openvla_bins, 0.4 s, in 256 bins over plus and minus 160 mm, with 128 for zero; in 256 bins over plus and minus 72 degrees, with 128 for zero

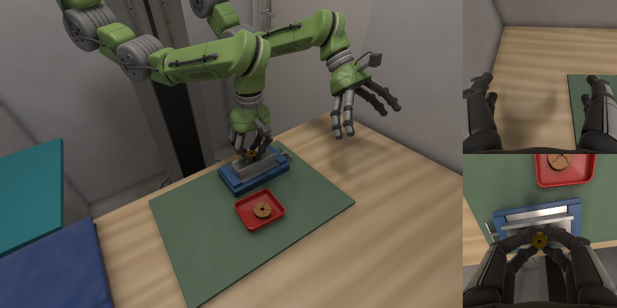R 53 -4 617, 9 74 66, -92 31 -23, 9, tips 18 -11 146, 18 13 146, -18 12 147, -18 -12 147. L 335 -78 564, 42 91 -2, -86 39 -32, 126, tips 18 82 142, 18 -82 142, -18 -82 142, -18 82 142. Base. Camera 494, -9 -74 -66

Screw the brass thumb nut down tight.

128 129 129 130 143 141 8 128 127 128 128 125 128 128 125 128 128 131 128 128 128 128 128 128 128 255 128 128 128 128 128 128 128 128 128 128 128 128 128 128 128
